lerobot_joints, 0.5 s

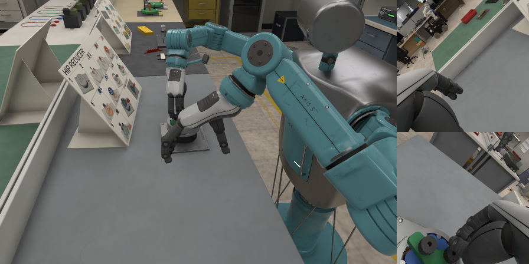R joints 117 39 -85 98 107 -64 -12, 549 -83 958, 0 0 -100, 33 94 0, 0, tips 28 51 118, 23 56 125, 5 57 125. L joints 125 52 -72 111 81 -97 56, 541 233 1061, 1 0 -100, -100 0 -1, 96, tips 15 12 123, 21 -106 124, 4 -106 125. Torso joints 153. Base. Camera 620 642 1409, -16 -80 -58, -99 17 3
{"right_j1.pos": 116.5, "right_j2.pos": 39.4, "right_j3.pos": -84.6, "right_j4.pos": 97.9, "right_j5.pos": 107.1, "right_j6.pos": -64.1, "right_j7.pos": -12.1, "right_grip.pos": 0, "right_thumb_x.pos": 28.3, "right_thumb_y.pos": 51.0, "right_thumb_z.pos": 118.0, "right_index_x.pos": 22.7, "right_index_y.pos": 56.3, "right_index_z.pos": 124.7, "right_middle_x.pos": 5.4, "right_middle_y.pos": 57.3, "right_middle_z.pos": 124.7, "left_j1.pos": 124.9, "left_j2.pos": 52.2, "left_j3.pos": -71.5, "left_j4.pos": 111.0, "left_j5.pos": 80.6, "left_j6.pos": -97.2, "left_j7.pos": 56.4, "left_grip.pos": 100, "left_thumb_x.pos": 15.2, "left_thumb_y.pos": 12.0, "left_thumb_z.pos": 123.1, "left_index_x.pos": 21.2, "left_index_y.pos": -105.7, "left_index_z.pos": 124.2, "left_middle_x.pos": 4.1, "left_middle_y.pos": -106.2, "left_middle_z.pos": 125.3, "t1.pos": 153.5, "forward.pos": 0.0, "left.pos": 0.0, "turn_left.pos": 0.0}

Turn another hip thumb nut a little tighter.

{"right_j1.pos": 117.5, "right_j2.pos": 39.2, "right_j3.pos": -83.8, "right_j4.pos": 97.2, "right_j5.pos": 107.9, "right_j6.pos": -65.6, "right_j7.pos": -12.0, "right_grip.pos": 28, "right_thumb_x.pos": 15.5, "right_thumb_y.pos": 25.8, "right_thumb_z.pos": 124.7, "right_index_x.pos": 23.7, "right_index_y.pos": 67.3, "right_index_z.pos": 125.7, "right_middle_x.pos": 6.3, "right_middle_y.pos": 68.3, "right_middle_z.pos": 125.7, "left_j1.pos": 124.9, "left_j2.pos": 52.2, "left_j3.pos": -71.5, "left_j4.pos": 111.0, "left_j5.pos": 80.6, "left_j6.pos": -97.2, "left_j7.pos": 56.4, "left_grip.pos": 100, "left_thumb_x.pos": 15.2, "left_thumb_y.pos": 12.0, "left_thumb_z.pos": 123.1, "left_index_x.pos": 21.2, "left_index_y.pos": -105.7, "left_index_z.pos": 124.2, "left_middle_x.pos": 4.1, "left_middle_y.pos": -106.2, "left_middle_z.pos": 125.3, "t1.pos": 153.4, "forward.pos": 0.0, "left.pos": 0.0, "turn_left.pos": 0.0}
